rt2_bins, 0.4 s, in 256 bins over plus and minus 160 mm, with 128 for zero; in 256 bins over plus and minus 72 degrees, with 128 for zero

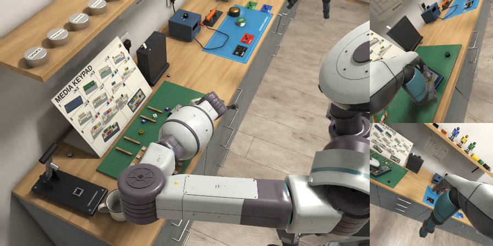R 326 -561 405, 0 0 -100, 100 -9 0, 119, tips 21 -14 152, 30 130 154, 6 130 155. L 582 -132 40, 0 2 -100, -76 65 1, 2, tips 25 -41 132, 27 -74 135, 9 -54 85. Camera 262 696 1097, 27 -58 -77, -90 -43 1

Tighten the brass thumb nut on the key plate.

0 128 128 128 128 128 128 0 128 128 128 128 128 128 128 128 128 128 127 128 128 128 78 255 128 128 128 128 128 128 128 128 124
